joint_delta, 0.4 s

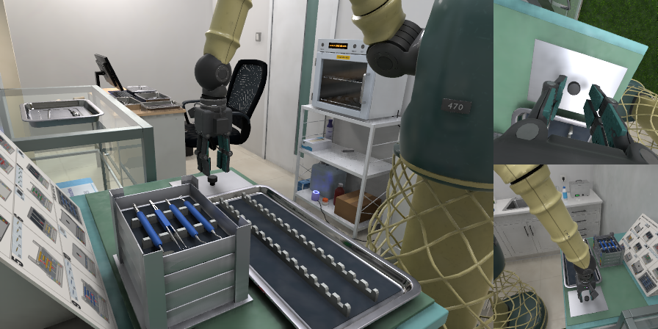R joints 145 17 -14 121 -14 -20 94, 603 -415 67, 0 0 -100, -98 20 0, 42. Torso joints 661. Camera 1109 224 375, -66 -67 -35, -72 69 3

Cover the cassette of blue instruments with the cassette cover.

R480498502491502508500500
